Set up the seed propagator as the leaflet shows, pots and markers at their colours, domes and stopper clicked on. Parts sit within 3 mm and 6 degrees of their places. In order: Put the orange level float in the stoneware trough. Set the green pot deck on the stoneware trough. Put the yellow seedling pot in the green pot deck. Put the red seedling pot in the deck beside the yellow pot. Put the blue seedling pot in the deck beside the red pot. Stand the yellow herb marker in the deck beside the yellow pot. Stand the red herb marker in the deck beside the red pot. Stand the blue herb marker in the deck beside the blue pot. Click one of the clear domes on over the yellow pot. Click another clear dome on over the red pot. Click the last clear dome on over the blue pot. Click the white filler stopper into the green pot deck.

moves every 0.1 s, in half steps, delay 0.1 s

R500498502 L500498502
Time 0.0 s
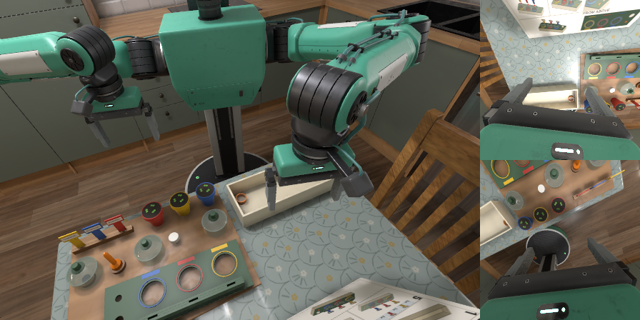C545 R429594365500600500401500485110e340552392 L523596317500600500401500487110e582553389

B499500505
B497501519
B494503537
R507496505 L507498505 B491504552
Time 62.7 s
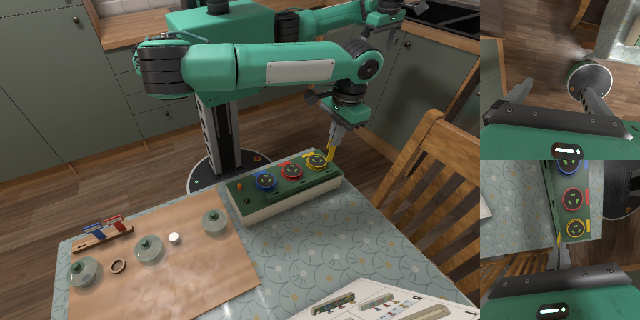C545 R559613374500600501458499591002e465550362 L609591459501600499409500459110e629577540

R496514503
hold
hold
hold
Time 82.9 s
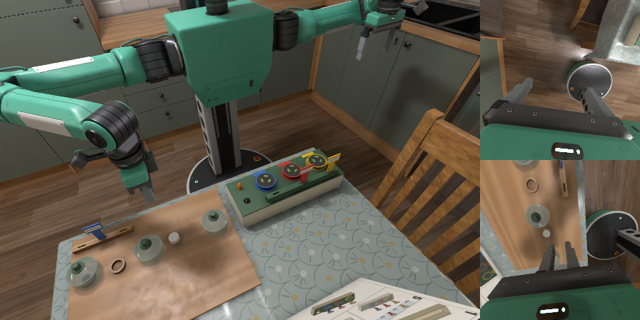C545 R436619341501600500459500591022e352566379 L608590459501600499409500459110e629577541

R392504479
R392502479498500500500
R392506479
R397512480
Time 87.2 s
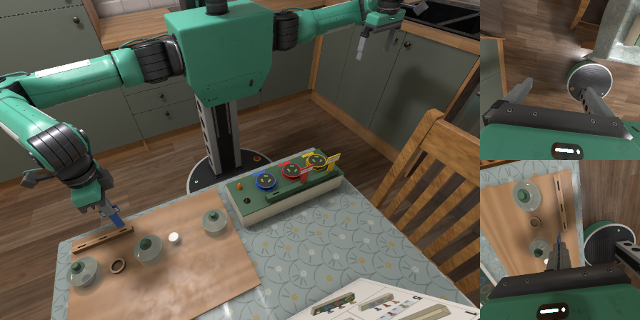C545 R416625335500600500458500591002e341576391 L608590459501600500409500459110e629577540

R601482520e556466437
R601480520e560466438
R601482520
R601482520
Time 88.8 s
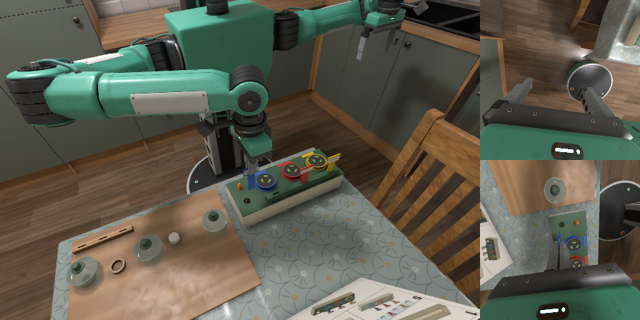C545 R504610352500600501458499591002e410553352 L609591459501600500409500459110e629577541

R561522511
R532526506
R509522503
R496512501
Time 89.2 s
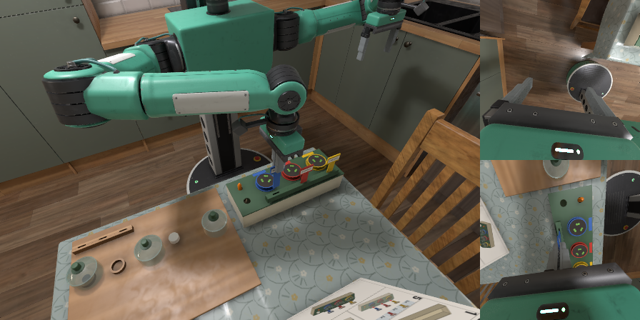C545 R518614355500600501458499591002e424554351 L609591459500600500409500459110e629577541

hold
hold
hold
hold
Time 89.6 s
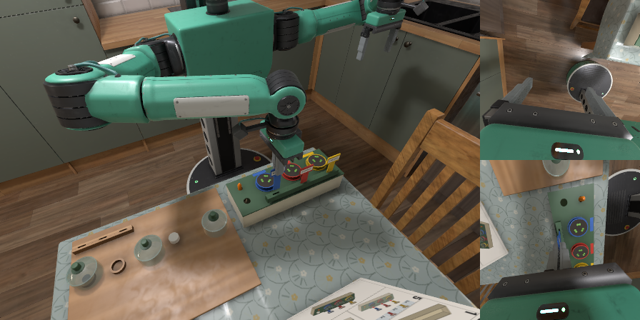C545 R518616355500600501458499591002e424555351 L608591459501600499409500459110e629577541

hold
R496500501
hold
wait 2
R496502501
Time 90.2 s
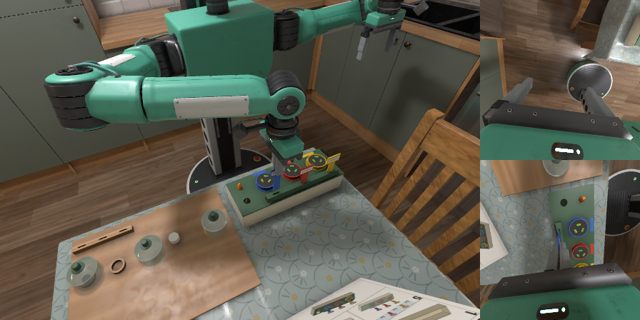C545 R518616355500600501458499591002e424555351 L609591459501600499409500459110e629577541

R496506501
R498508500
R498508500
R498506500
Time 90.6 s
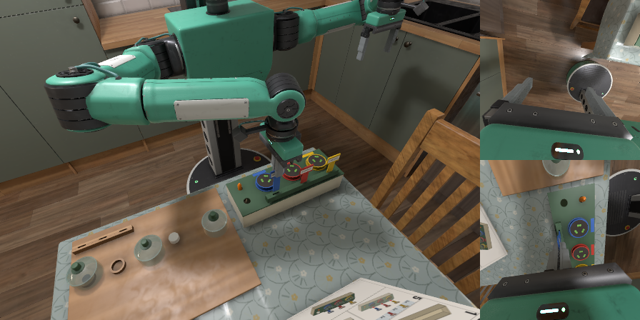C545 R518618355500600501458499591002e424556350 L609591459501600500409500459110e629577541

hold
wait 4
R498500502
R498504502
R498508502
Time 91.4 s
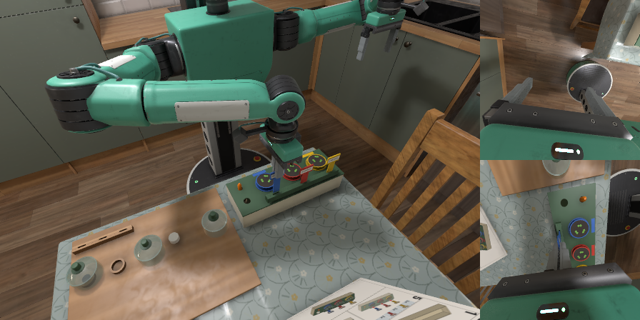C545 R518618355500600501458499591002e424556350 L609591459501600499409500459110e629577541

R498508500
R498508500
R498508500
R496508503
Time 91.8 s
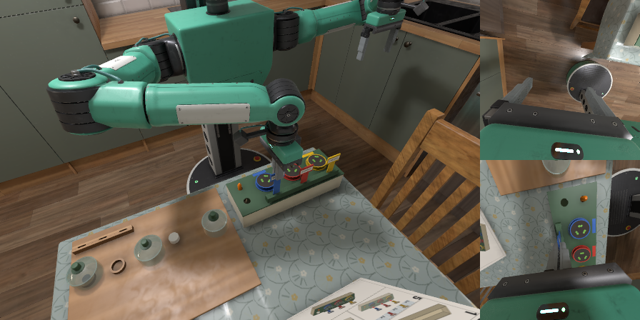C545 R518620355500600501458499591002e424557350 L609591459501600499409500459110e629577541

R496508503
R498508500
R498510500
R498510500
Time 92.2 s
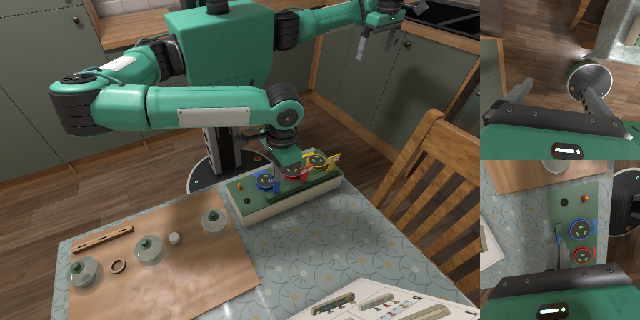C545 R518623355500600501458499591002e425558350 L609591459501600499409500459110e629577541

R496508501
R496508501
R498506502
R498502502
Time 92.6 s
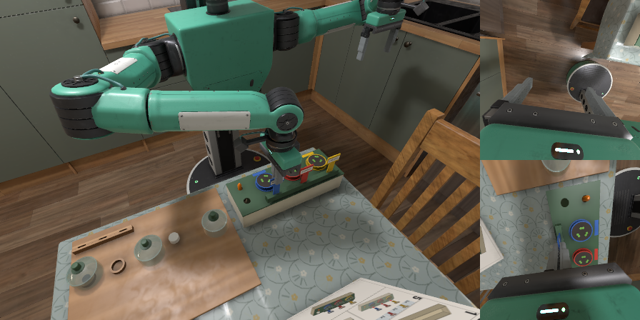C545 R518625355500600501458499591002e424560350 L609591459501600499409500459110e629577541

hold
hold
R498498500500502500514
hold
hold
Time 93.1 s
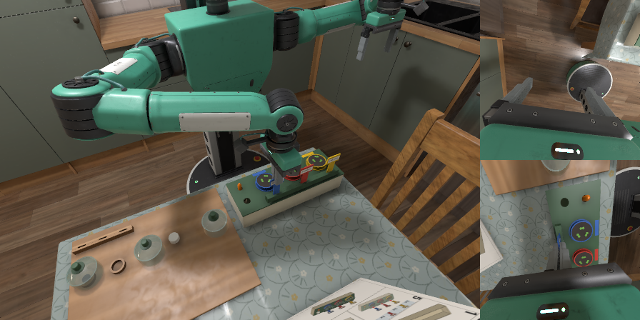C545 R518625355500600501459499591005e425560349 L609591459501600499409500459110e629577541

hold
hold
hold
hold
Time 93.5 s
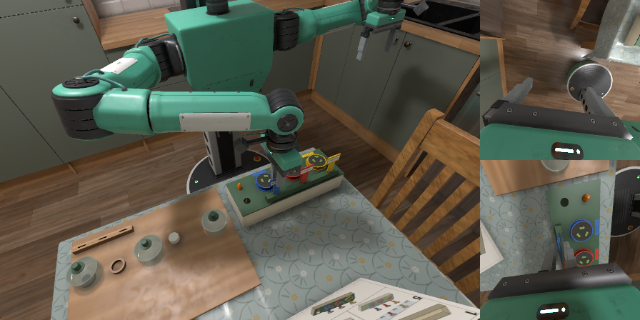C545 R518625355500600501459499591016e425560349 L609591459501600499409500459110e629577541

R496484501
R492466499500500500504
R466454492e473472507
R438454483498500500503e443474508
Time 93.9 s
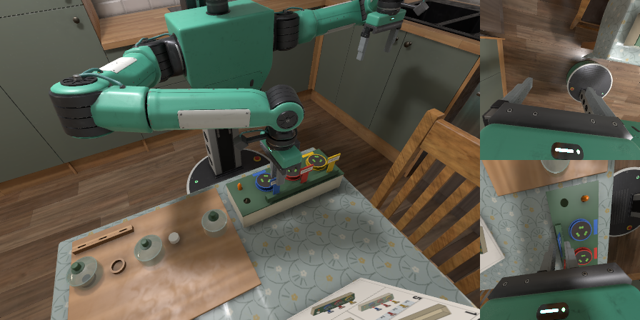C545 R518622355500600501459499591020e424558350 L609591459500600500409500459110e629577541

R412474475
R399502472500500500504
R395520468
R395526470500500500503
